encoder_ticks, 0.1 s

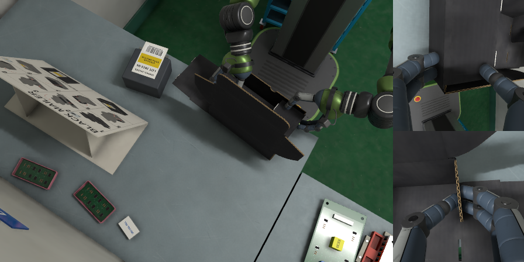R joints -8 -10 96 44 -45 68, 549 -126 854, 68 -8 -73, -11 -99 1, 0, tips 0 -5 144, 12 8 145, -12 8 146. L joints 8 -2 90 71 -90 67, 494 103 878, 29 -49 -82, -15 -87 47, 55, tips 0 38 145, 12 -33 146, -12 -36 146. Torso joints 715. Base. Camera 964 34 1812, -28 -16 -95, -52 85 1
1959,1936,3135,2544,1536,2818,0,0,-5,144,12,8,145,-12,8,146,2142,2023,3069,2852,1024,2812,55,0,38,145,12,-33,146,-12,-36,146,715,0,0,2048

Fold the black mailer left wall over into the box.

1961,1939,3128,2547,1533,2818,0,0,20,129,12,-15,132,-12,-17,131,2081,1977,3126,2749,1134,2808,44,0,31,145,12,-29,146,-12,-28,146,715,0,0,2048
